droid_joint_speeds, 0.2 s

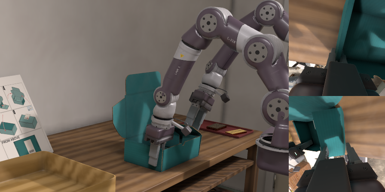R joints -10 21 19 109 52 27 -35, 448 -41 110, 16 39 -91, 1 -92 -40, 57. L joints 2 27 26 103 2 17 -7, 452 198 32, 13 -1 -99, -6 -100 0, 13. Torso joints 632. Base. Camera -269 1376 503, 54 -82 -18, -83 -56 5

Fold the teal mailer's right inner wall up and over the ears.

[-0.17, 0.10, 0.31, -0.19, 0.68, -0.11, -0.53, 0.42, 0.00, 0.00, 0.00, 0.00, 0.00, 0.00, 0.00, 1.00, 0.000, 0.000, 0.000, 0.00]
